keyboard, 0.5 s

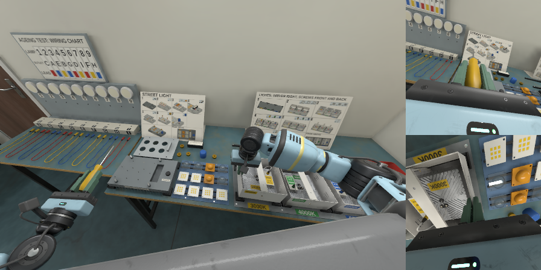R 173 543 350, -2 100 0, -99 -2 14, 2. L -381 416 257, 5 0 100, 100 0 -5, 27. Base. Head -8 42. Camera 637, 0 67 74, 100 0 0

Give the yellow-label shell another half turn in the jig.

R> f10 w2 x2 L> x27
